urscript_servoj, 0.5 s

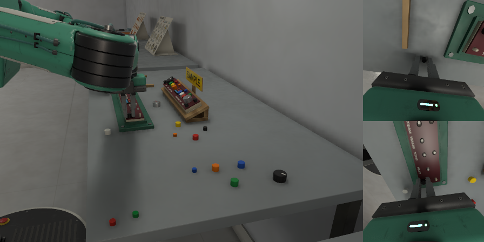R joints 78 39 -92 120 -103 86 -7, 463 -121 846, 0 0 -100, 100 -1 0, 13. L joints 64 67 -83 131 70 -84 64, 407 288 817, 0 1 -100, 0 -100 -1, 21. Torso joints 592. Base. Camera 374 -1029 1179, 26 89 -37, 96 -28 0
servoj([1.3588, 0.6749, -1.6056, 2.0916, -1.8036, 1.5052, -0.1292]) # right
rq_move(225) # right
servoj([1.1083, 1.1627, -1.4537, 2.2786, 1.2243, -1.4596, 1.1246]) # left
rq_move(207) # left
set_torso([0.592])
set_base([0.000, 0.000, 0.0000])

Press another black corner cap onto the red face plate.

servoj([1.3512, 0.6740, -1.6119, 2.0859, -1.8087, 1.5001, -0.1326]) # right
rq_move(255) # right
servoj([1.1099, 1.1608, -1.4522, 2.2764, 1.2277, -1.4611, 1.1239]) # left
rq_move(255) # left
set_torso([0.591])
